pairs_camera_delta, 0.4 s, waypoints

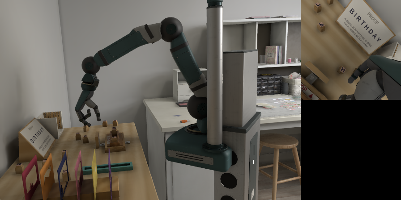R -244 91 1152, 47 84 26, -87 50 -3, 18, tips 15 24 124, 15 70 125, 7 42 71. Base. Camera 1204, -4 -98 -19

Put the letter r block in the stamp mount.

position x=-79 y=+26 z=+20 rotation rx=-0.1 ry=+0.9 rz=-10.9 grip=+1 thumb thumb_x=+0 thumb_y=-1 thumb_z=+0 index index_x=+0 index_y=+0 index_z=+0 middle middle_x=+0 middle_y=+1 middle_z=+2 | base forward=+0 left=+0 turn_left=+0.0
